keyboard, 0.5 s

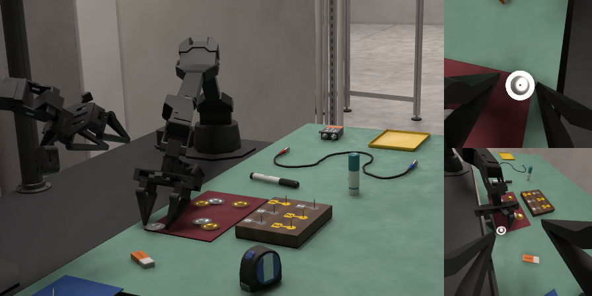R -217 359 1324, 68 58 45, 70 -34 -63, 66. L -157 557 1424, -25 88 -41, -86 0 51, 52. Camera 573, -1 27 96, 100 4 0

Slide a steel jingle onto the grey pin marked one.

L> d1 s1 x10
